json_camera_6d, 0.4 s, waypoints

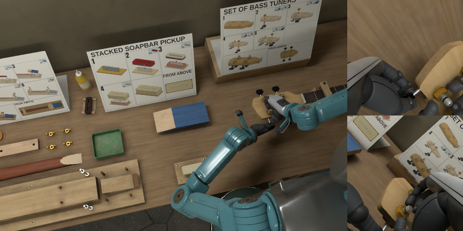R 380 -13 1205, 0 35 94, -36 -88 33, 14, tips 17 26 107, 17 67 108, 7 44 74. L 385 40 1208, 92 -33 20, 9 -33 -94, 0, tips 16 -39 124, 25 -55 125, 6 -54 125. Base. Camera 1273, 0 -36 -93
{"right": {"position": [0.380, -0.013, 1.205], "rotation": [-0.934, 0.334, -0.125, -0.356, -0.875, 0.326], "gripper": 0.014, "thumb": [0.017, 0.026, 0.107], "index": [0.017, 0.067, 0.108], "middle": [0.007, 0.044, 0.074]}, "left": {"position": [0.385, 0.040, 1.208], "rotation": [-0.371, -0.888, 0.273, 0.087, -0.326, -0.941], "gripper": 0.000, "thumb": [0.016, -0.039, 0.124], "index": [0.025, -0.055, 0.125], "middle": [0.006, -0.054, 0.125]}, "base": [0.000, 0.000, 0.000]}

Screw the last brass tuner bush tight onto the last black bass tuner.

{"right": {"position": [0.378, -0.013, 1.205], "rotation": [-0.403, 0.852, -0.335, -0.915, -0.379, 0.137], "gripper": 0.014, "thumb": [0.017, 0.027, 0.107], "index": [0.017, 0.068, 0.107], "middle": [0.007, 0.043, 0.074]}, "left": {"position": [0.385, 0.040, 1.208], "rotation": [-0.371, -0.888, 0.272, 0.087, -0.325, -0.942], "gripper": 0.000, "thumb": [0.016, -0.052, 0.120], "index": [0.022, -0.045, 0.121], "middle": [0.006, -0.049, 0.123]}, "base": [0.000, 0.000, 0.000]}
